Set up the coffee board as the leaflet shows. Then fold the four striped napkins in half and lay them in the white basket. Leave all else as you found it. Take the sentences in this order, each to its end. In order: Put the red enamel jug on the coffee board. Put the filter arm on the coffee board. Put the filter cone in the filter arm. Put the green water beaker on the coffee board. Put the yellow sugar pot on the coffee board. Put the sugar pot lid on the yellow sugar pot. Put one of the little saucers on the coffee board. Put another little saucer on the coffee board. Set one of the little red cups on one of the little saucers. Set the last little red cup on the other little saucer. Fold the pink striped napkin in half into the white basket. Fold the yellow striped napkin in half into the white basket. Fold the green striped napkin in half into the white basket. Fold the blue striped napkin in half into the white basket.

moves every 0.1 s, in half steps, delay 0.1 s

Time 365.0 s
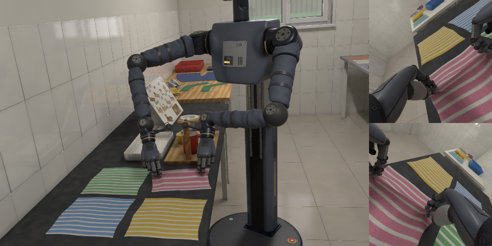C518 R456664594509600500508499400000t516547621i524556625m506554623r490543556l478542551e438556667 L504663592491600500512501599000t514458625i524448626m506448626r490458556l478458551e578603574

R498474499 L502476501
R498480499 L500482500
R498486499 L500488500
L500494500
L502498501
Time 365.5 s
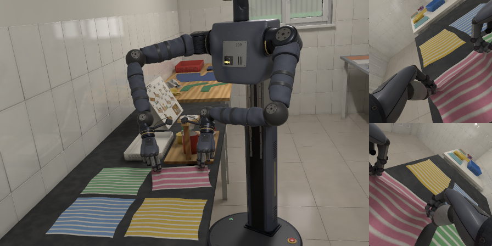C518 R456659593509600500508499400000t516547621i524556625m506554623r490543556l478542551e437551668 L504658592491600500512501599000t514458625i524448626m506448626r490458556l478458551e578601573

R500498500
hold
hold
R499496502 L501496498500502500500
R500488500500502500500 L502490496
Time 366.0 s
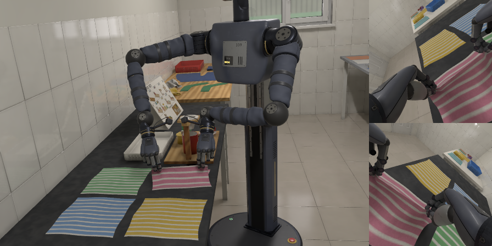C518 R456658593509600500508499400000t516547621i524556625m506554623r490543556l478542551e437550668 L504658592491600500512501599000t514458625i524448626m506448626r490458556l478458551e578601573

R500478500500504500500 L502480496500504500500
R502470501500506500500 L503472495500506500500
R503460504500508500500 L505462491500508500500e503480477
R504454505500508500500 L506456488500508500500e506476471
R507452504500510500500 L506454485500512500500
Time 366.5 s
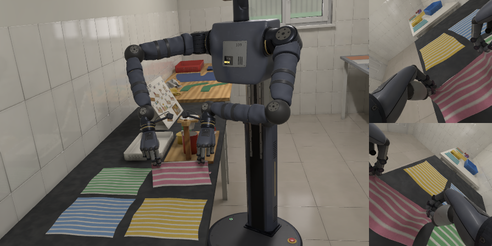C518 R457650594509600499503499400000t516547621i524556625m506554623r490543556l478542551e435544670 L505650590491600501518501598000t514458625i524448626m506448626r490458556l478458551e579597568

R510454503500514500500 L507456483500514500500
R514460503500516500500 L508460480500516500500
R518468505500518500500 L510468476500516500500
R521476504500520500500e494512524 L511476474500518500500
R523482503500520500500e494528529 L510480472500520500500e531470467
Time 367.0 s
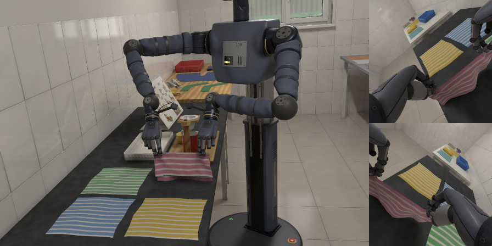C518 R461641595509600498489499401000t516547621i524556625m506554623r490543556l478542551e434540674 L507641585491600502530501595000t514458625i524448626m506448626r490458556l478458551e583593562

R525484504500520500500e497530523 L510484472500522500500e535466468
R525484504500520500500 L511484470500522500500
R527486505500522500500 L513486471500522500500
R527486505500522500500 L513486471500522500500
R525486504500520500500 L510486472500522500500
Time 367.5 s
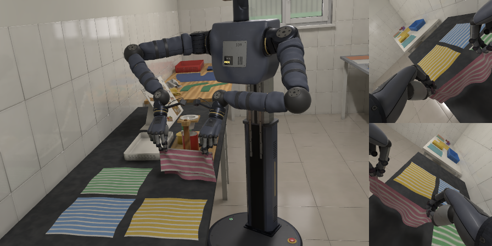C518 R468636596508600496468499405000t517547621i524557625m506554623r490543556l478542551e433547679 L510636577492600504550501586000t514458625i524449626m506448626r490458556l478458551e595583553

R525486504500520500500i497485494 L510486472500520500500
R523488503500520500500 L509486473500520500500
R521488502500518500500 L511488474500518500500
R518490505500514500500m499489495 L509490478499516502500
R514492503500512500500 L507490481499512502500
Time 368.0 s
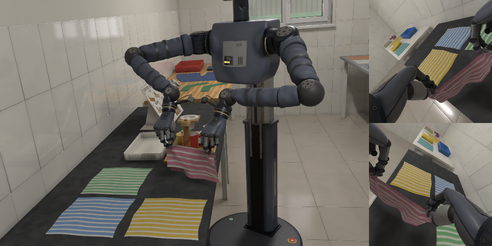C518 R473633597507600495454499411000t517547621i525556625m506554623r490543556l478542551e434549677 L513633571493600505564501577000t513458625i524449626m506448626r490458556l478458551e602578549

R510494503502508501500 L506492488500508500500
R504496502502506501500t502521489 L504496493500506500500
Re501494494 Le503490495
hold
Rm501490495
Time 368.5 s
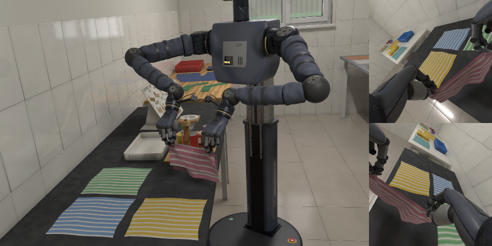C518 R475632597507600495449499414000t517547621i525557625m504552623r490543556l478542551e434550675 L513632568492600505568501573000t513458625i524449626m506448626r490458556l478458551e606574548

Rt502521489
R499500502
Ri495484493m501490494
Rt501522488
hold
hold
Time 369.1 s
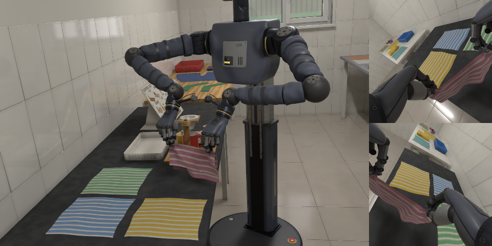C518 R475632597507600495449499414000t518547621i524557625m507552624r490543556l478542551e434549675 L513632569492600505568501573000t513458625i524449626m506448626r490458556l478458551e606574547

hold
hold
hold
L501500498
R498492499 L499490497
R495482497 L498482495
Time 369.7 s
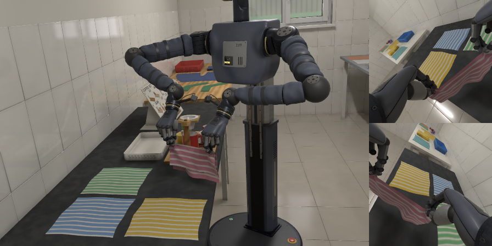C518 R475632597507600495448499414000t519547621i524557625m508553624r490543556l478542551e434549675 L513632568493600505568501573000t513458625i524449626m506448626r490458556l478458551e606574547

R493476496 L498478495
R495478497 L498478495
R496486498
R498494499 L501494498
hold
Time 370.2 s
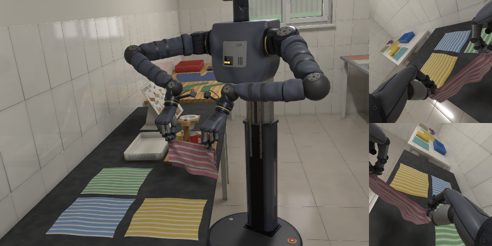C518 R474627596507600495448499414000t519547621i524557625m508553624r490543556l478542551e434547675 L513627567492600505568501573000t513458625i524449626m506448626r490458556l478458551e606572546

hold
hold
hold
B500500499
B500500494
B500500485
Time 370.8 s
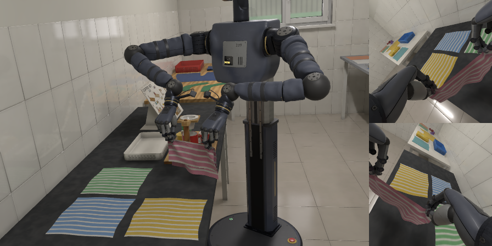C518 R474627596507600495448499414000t519547621i524557625m508553624r490543556l478542551e434546675 L513627568492600505568501573000t513458625i524449626m506448626r490458556l478458551e606572546

B500500475
B500500466
R496500505 B500500457
L499502502 B500500449
B500500442
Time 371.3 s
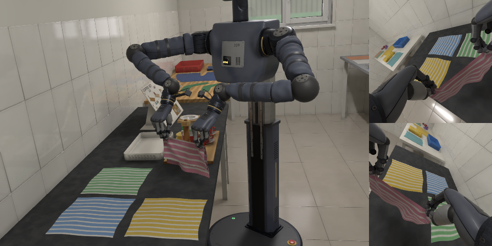C518 R467627606506600494440499420000t519547621i524557625m508552624r490543556l478542551e435546689 L503627573493600506575501566000t513458625i524449626m506448626r490458556l478458551e593572543

L500500500 B500500436
L500500500 B500500430
R497502503t500522488 B500500425
B500500421
B500500418
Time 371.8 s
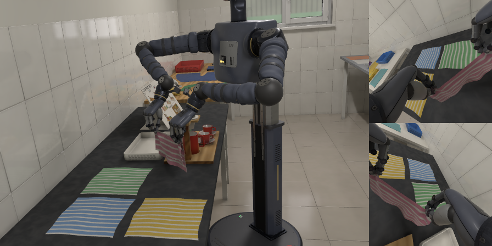C518 R454627633505600493423499437000t519547621i524558625m508552624r490543556l478542551e443546721 L481627593495600508589501546000t513458625i524449626m506448626r490458556l478458551e561572542

B500500417
B500500417
Ri497482493 B500500418
B500500419
B500500422
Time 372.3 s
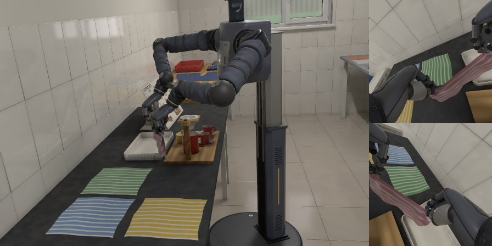C518 R448627669503600492407499463000t519547621i524558626m508551623r490543556l478542551e464546757 L461627623497600509599501517000t513458625i523449626m506447626r490458556l478458551e522572550

Rt499523488m497490494 Li495517492 B500500426
B500500431
B500500437
B500500444
R500500500 B500500452
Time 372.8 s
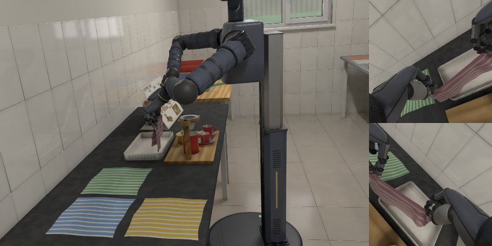C518 R452627702500600491401499489000t520548621i527558626m504548622r490543556l478542551e490546782 L452627654500600509600501490000t513457625i526451625m506447626r490458556l478458551e492572567

Li493515493 B500500460
B500500468
R499500498 L500502496 B500500477
B500500487
L500500493
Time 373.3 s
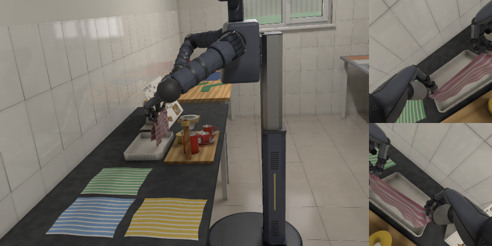C518 R457627718499600491400499503000t520548621i527558626m504548622r490543556l478542551e507546792 L451627671501600509597501476000t513457625i526452625m506447626r490458556l478458551e477572579

hold
hold
L499502498
R499500503 L500502500
hold
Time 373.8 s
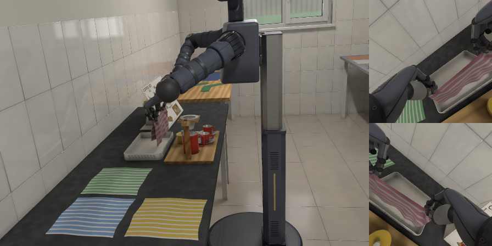C518 R457627718499600491400499503000t520548621i527558626m504548622r490543556l478542551e507546792 L450627671501600509597501476000t513457625i526452625m506447627r490458556l478458551e477572579

hold
hold
R500500500 L500500500500500500500
hold
E506500
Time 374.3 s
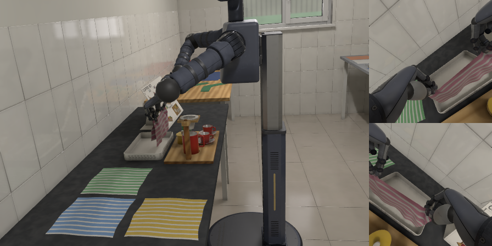C518 R457627718499600492400499503000t520548621i527558626m504548622r490543556l478542551e507546792 L450627671501600509597501475000t513457625i526452625m506447627r490458556l478458551e477572579

E527497
E556493
E580489
E584488
E566491
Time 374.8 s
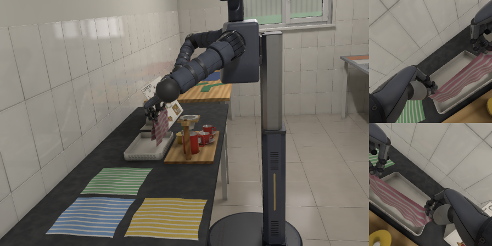C518 R457627718499600492400499503000t520548621i527558626m504548622r490543556l478542551e507546792 L450627671501600509597501475000t513457625i525452625m506447626r490458556l478458551e477572579

hold
hold
hold
hold
hold
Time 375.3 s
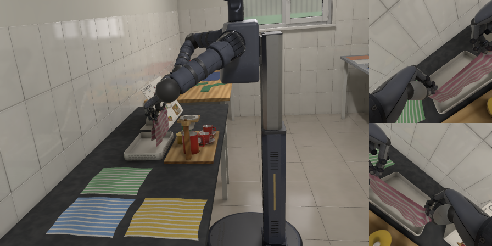C518 R457627718499600492400499503000t520548621i527558626m504548622r490543556l478542551e507546792 L450627671501600509597501475000t513457625i525452625m506447626r490458556l478458551e477572579

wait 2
R500502500 L502504498
R502506500 L502508498
R504512499 L501512496
R506518499500502500500 L503518493
R506524497 L503524493500502500500
R506528497500502500500 L505530493
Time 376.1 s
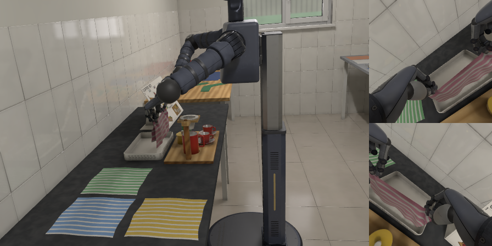C518 R458629717499600491400499504000t520548621i527558626m504548622r490543556l478542551e506548791 L451629670501600509597501475000t513457625i525452625m506447626r490458556l478458551e478573579

R508534497500502500500 L505534493
R506534499 L503534493498500500500
R502536500e494518491 L499536496498502498500
R496536503500500498500 L496536499
R490536504501500496500 L490536500499500494500
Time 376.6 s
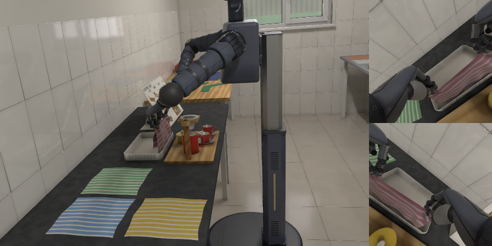C518 R459637716499600491400499505000t520548621i527558626m504548622r490543556l478542551e505554789 L452637669502600509596501474000t513457625i526452625m506447626r490458556l478458551e480576578

R485534505501500492500 L486534500499500492500
R481534505500500490500 L480532501497500492500e490498514
R479532506500500490500 L478532502496500490500
R477530506501498492500 L474530502496500490500
R475528506499498492500 L474528502496500490500
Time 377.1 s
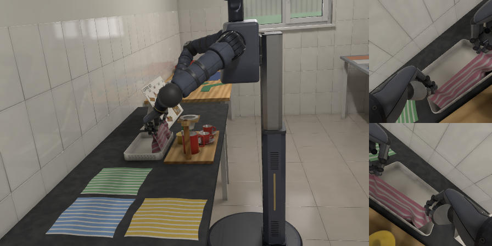C518 R455646717506599491400506505000t520549621i527558626m504548622r490543556l478542551e503557786 L448646670508599507596494473000t513457625i526452625m506447627r490458556l478458551e479577581

R473526509499500492500 L472526503497500492500
R473526509501500492500 L472526503499500492500
R473526507500498490500e480496477 L472526503499500492500
R471526507500498490500e479498475 L472526503497500492500
R469524507501500492500e482498477 L472526503496500490500
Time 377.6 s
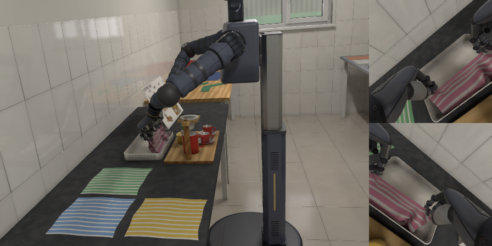C518 R449653718514599490401514504000t520549621i527558626m504548622r490543556l478542551e499558781 L441653671516599505595486473000t513457625i526452625m506447627r490458556l478458551e477578586

R471524507501500492500 L472524503496500490500
R469522509501498492500 L470524503497500492500
R469522509501498492500 L468522504497502492500
R467522508500500490500 L468522504496500490500
R467520508500500490500 L468520504496500490500
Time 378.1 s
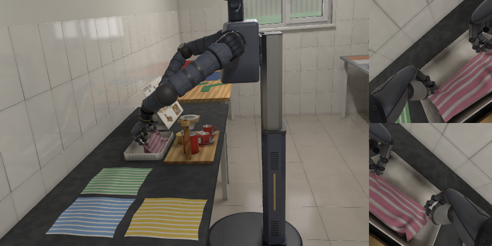C518 R441660719523597490403523503000t520549621i527558626m504548622r490543556l478542551e493559773 L433659672525597502593477472000t513457625i526452625m506447627r490458556l478458551e473579595

R467518508501498492500 L468520504497500492500
R467518508499498494500 L468518504499500492500
R467516510499500494500 L470516503499500492500
R471514509499500494500 L470514503497500494500
R473510509501498494500 L474512502497500494500
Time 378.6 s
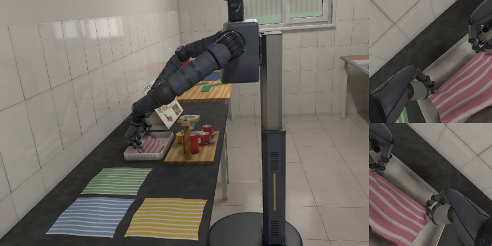C518 R433664720530595490405531503000t520549621i527558626m504548622r490543556l478542551e490562766 L425664673532595501591469472000t513456625i526452625m506447627r490458556l478458551e471580604

R477508506501498496500e492510477 L480510501
R483506505502500498500e493504481 L486506500497500496500
R491502506 L492504499
R495500505500500500500
hold
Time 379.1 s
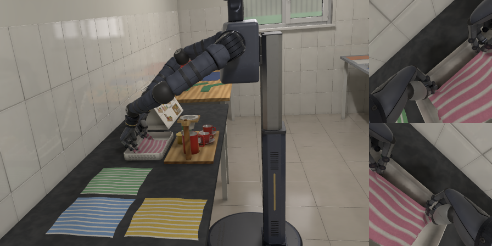C518 R429666721534594490406534503000t520549621i527558626m504548622r490543556l478542551e489564762 L421665674535594499590466473000t513456625i526452625m506447627r490458556l478458551e471580608

R499500504 L502502498
hold
Lt506467483r500499500
Rt498512494i495488495m502498498r500499502l500499501 Lt504477489i495507496m499512492r500500502l500501501
Rt496494501i496499498m502509502r500499504l501499503 Lt503498498i498495500m500498497r500501503l500501503
Rt495481503i498506499m502516503r500497507l501497506 Lt502514500i499486500m500490499r500502507l501503506
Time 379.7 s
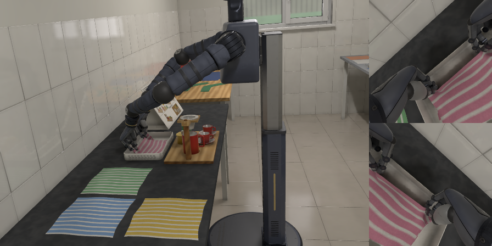C518 R429666721534594490406534502000t520549621i526558626m504548622r490543556l478542551e489564762 L421665674535594499590466473000t513456625i525451625m506446627r490457557l478459551e471580608

Rt495478503i498506499m501517504r500498507l501498507 Lt502517500i500486500m500489499r500501505l501502507
Rt497483502r500499505 L502502500t500516500i499489499
Rt499494501 Lt500507500i500495500r500500502
Rr500500502 Lt500501500i500499500m500496501r500500502
Lm500496501r500500502
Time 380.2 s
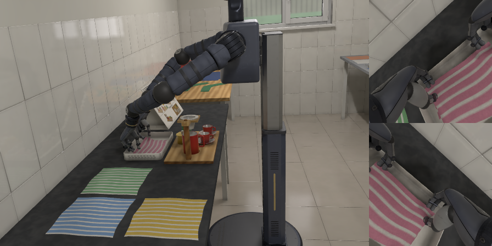C518 R429666721533594490406534502024t515527624i523565625m506565625r490540565l479539559e489564762 L421665674535594499590466473022t515473624i523434625m506436624r490459563l479461559e471580608

Li500501500
Lm501495501r500501501
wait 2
R496500501m501503500 L496500503m500495501
R494496501t500499499i501501500m501504500 L494496503t500501500i500499500m500494502
R490492502 L490492504m500494502e493488505
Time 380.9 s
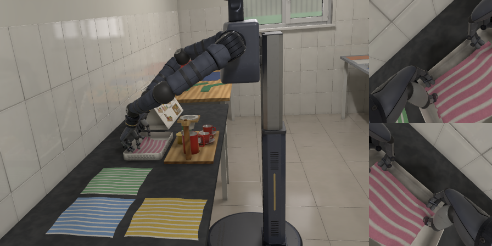C518 R428665721533594490406534502024t515528625i523566625m507566625r490540566l479539559e489564762 L421665674535594499590466473023t515472624i524435625m506434625r490460566l479461559e471580608

R488486502t500498500i500502500m500505500 L488486502t500503500i500497500m500494501
R488480502500500502500 L486478502500500502500
R490474502501500504500t500497501i500503501m499505501 L490474502503500504500t500503500i500497500m500495500
R494468501501500508500i500502500m499502500 L494468499503500508500
R498464500500500510500t501497500i500503500 L498464500502500510500t500503500i500497500m500500499
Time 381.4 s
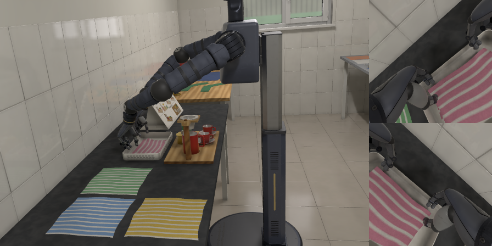C518 R425660722531594490405532502031t514524625i524569626m506572625r490540566l479539559e489562763 L418660674533594500591468472031t515475624i524431625m506426626r490460566l479461559e469577608

R504462499500502510500 L504462499502500510500m500502499
R510464498500502510500t500497500i500503500m500501500 L510464500504500510500t500503500i500497500m500501499
R512464500500502510500t500498500e504464522 L512464498504498510500
R514466498500500510500t500498500i500503500m500502500 L514464498504498510500t500503500i500498500m500498500
R514468498502500510500i500502500 L514466498502500510500
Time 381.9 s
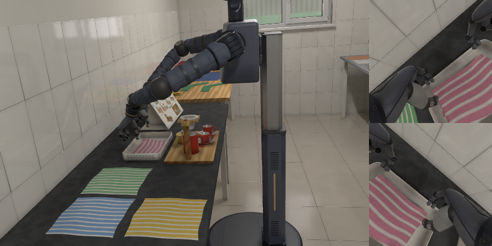C518 R427651722522597490403522504037t515521625i524573625m506573625r490540566l479539559e490553769 L419651674524597503594478473036t515479624i524427625m506427625r490460566l479461559e469574600

R516470497502500510500t500498500i500502500m500502500 L513470496502500510500t500502500i500498500m500498500
R512472498499500508500 L512474498503500508500
R510480498499500506500 L510480498503498506500
R506486499501502504500 L508488499
R504492499 L504494499500500502500
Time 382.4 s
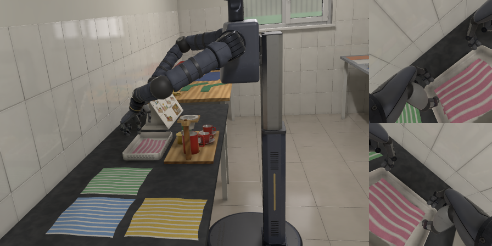C518 R430644721514599490401514504041t515519625i524575625m506575625r490540566l479539559e493548775 L422644674516599505595486473041t515481624i524425625m506425625r490460566l479461559e470572593

L502496500
hold
hold
hold
R504502499 L504504501
R508506497498500502500 L508508501502500500500
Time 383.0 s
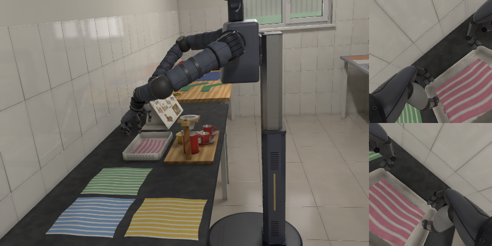C518 R430643721514599491401514505041t515519625i524575625m506575625r490540566l479539559e493548775 L422643674516599505595486473041t515481624i524425625m506425625r490460566l479461559e470571593

R513512492496500503500 L514512502504500499500
R516516489494500501500 L518516501504500501500e505506493
R522522486494500501500 L525522502506500501500
R528528483492500501500 L529528501508500499500
R531530480490500504500e509528507 L533532502510500498500
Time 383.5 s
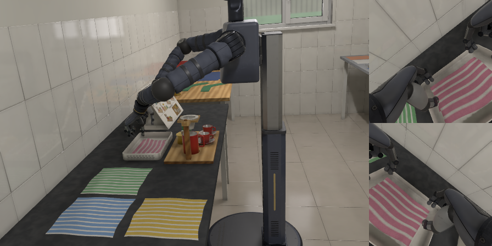C518 R434648718512598487401513504041t515519625i524575625m506575625r490540566l479539559e494551776 L427648674516598509595487472041t515481624i524425625m506425625r490460566l479461559e472573591

R531532480490500504500 L535532502510500500500
R533534480490500502500 L539534503510500500500
R533534480490500502500 L537534504510498498500
R529536483492500503500 L533536502508498499500
R526536483494500503500 L527538503506500501500
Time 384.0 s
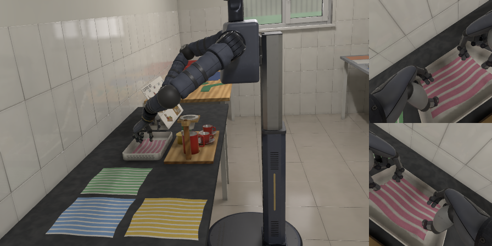C518 R442656713510597478401511503041t515519625i524575625m506575625r490540566l479539559e497560779 L436657675517597518595489472041t515481624i524425625m506425625r490460566l479461559e477580588

R516538489496500501500 L518540501504500501500
R507540495496500501500 L511540502e507516507
R504536497 L504536501502500500500
R502530500 L500530500
R500520500 L500520498
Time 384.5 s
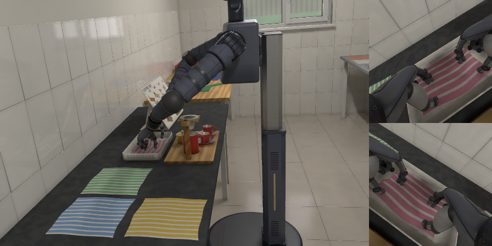C518 R445666711509596475401510503041t515519625i524575625m506575625r490540566l479539559e500570778 L440667676516596521595490471041t515481624i524425625m506425625r490460566l479461559e480586588

R500514500 L500512500
Re497498496
L500502500
hold
hold
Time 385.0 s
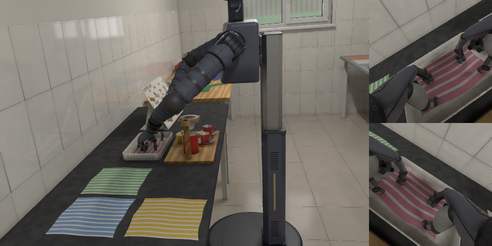C518 R445669711509596475401510502041t515519625i524575625m506575625r490540566l479539559e500572776 L440669676516596521595490472041t515481624i524425625m506425625r490460566l479461559e481587589

R500502500 L498500500
R496504501 L496502501
R494504501 L494504501
R492502501 L492504501
R490502502 L490502502
R490500502 L490500502
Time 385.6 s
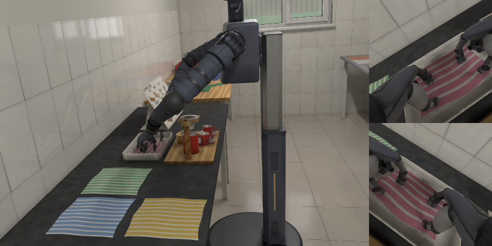C518 R444670711509596475401510503041t515519625i524575625m506575625r490540566l479539559e500572775 L439670676516596521595490471041t515481624i524425625m506425625r490460566l479461559e481587590

R494500501 L494500501
hold
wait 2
R498500500 L498502500
R496502501
R494502501 L494502501
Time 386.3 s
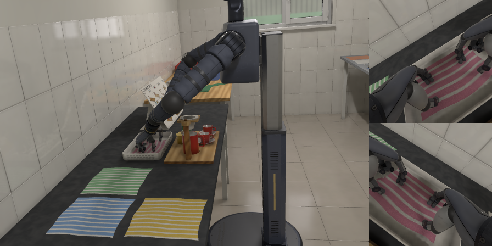C518 R443670711509596475401510503041t515519625i524575625m506575625r490540566l479539559e499572775 L437670676516597521595490472041t515481624i524425625m506425625r490460566l479461559e480587591

R492502499 L492500501
L494500501
L498500500
hold
R500498502
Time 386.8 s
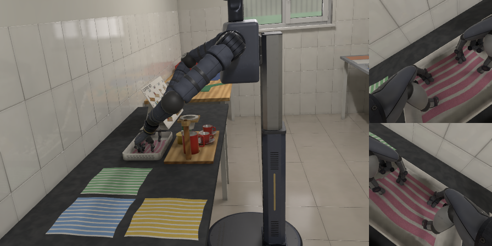C518 R441670711509596475401510503041t515519625i524575625m506575625r490540566l479539559e499572774 L436670676516596521595490471041t515481624i524425625m506425625r490460566l479461559e480587592

hold
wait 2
R500502500 L500502500
hold
R496502501 L496502501
R492502501 L492500501
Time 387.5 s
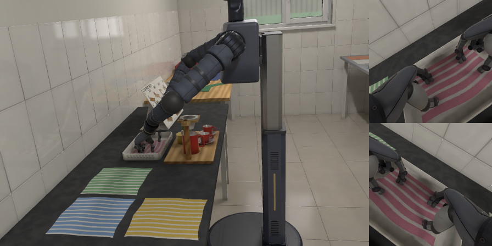C518 R441670711509596475401510503041t515519625i524575625m506575625r490540566l479539559e499572774 L435671677516596521595490471041t515481624i524425625m506425625r490460566l479461559e480587592

R492500501 L492500501
hold
R500500500
Rm501501501
hold
R496500501 L496500501
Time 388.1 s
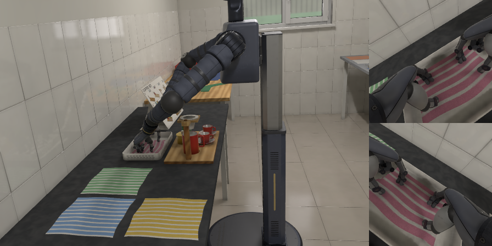C518 R440670712509597475401510503041t515519625i524575625m506575625r490540566l479539559e498572773 L434671677516596521595490471041t515481624i524425625m506425625r490460566l479461559e479587593

R492502501 L492500501
R490502500 L490500502
R490500502 L490500502
R490500502m499502501 L490500502
R490500502 L490500502
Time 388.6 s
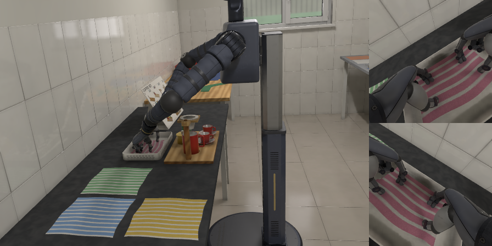C518 R438670712509597475401510503041t515519625i524575625m507574625r490540566l479539559e498571772 L432671677516597521595490472041t515481624i524425625m506425625r490460566l479461559e479587594

R494502501m499502500
R498502500
Rm500502500
hold
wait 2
R500496500 L500494500
